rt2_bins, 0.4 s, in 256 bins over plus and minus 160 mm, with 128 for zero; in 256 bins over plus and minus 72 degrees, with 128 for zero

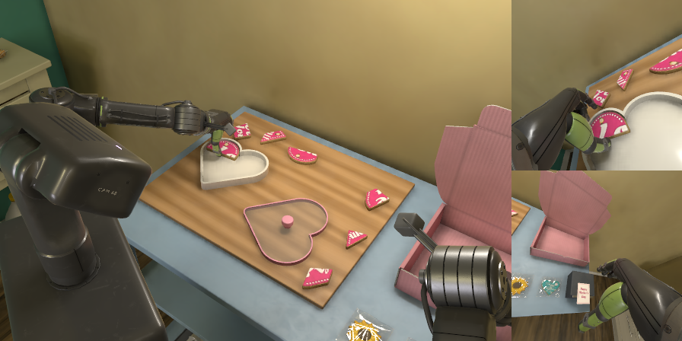R 479 -287 289, 1 0 -100, 100 0 1, 96, tips 15 -12 123, 21 106 124, 4 106 125, -13 107 122, -28 104 102. L 474 535 45, 20 12 -97, -75 -62 -23, 43, tips 15 -7 124, 15 -86 125, 6 -43 72, -10 -40 63, -21 -39 57. Base. Camera 46 -480 903, 34 67 -66, 88 -47 -1

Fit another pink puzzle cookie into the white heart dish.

0 128 128 128 128 128 128 0 128 128 128 128 128 128 128 128 128 128 128 128 128 128 128 127 127 132 128 128 128 144 128 127 128 128 129 128 128 128 128 128 128 130 128 128 129 128 128 128
